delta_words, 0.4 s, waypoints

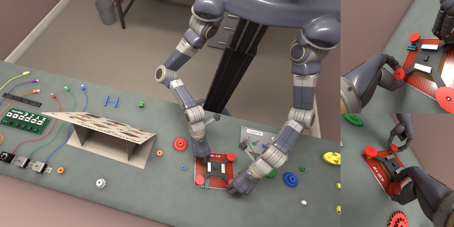R 179 875 249, 0 100 0, 36 0 -93, 35, tips 14 21 124, 24 71 125, 7 72 125, -10 41 57, -22 41 52. L 316 874 110, 0 100 0, 72 0 70, 35, tips 15 -21 124, 23 -72 126, 6 -71 125, -10 -41 58, -21 -40 52. Base. Camera 921, 3 88 47, 100 -3 0

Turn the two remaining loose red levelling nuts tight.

R right 0 cw 39 close 14t503516496i499492499m499493498r500501499l500500500 L right 0 cw 42 close 14t500485497i499510498m500508498r499499498l500499499 B500499500
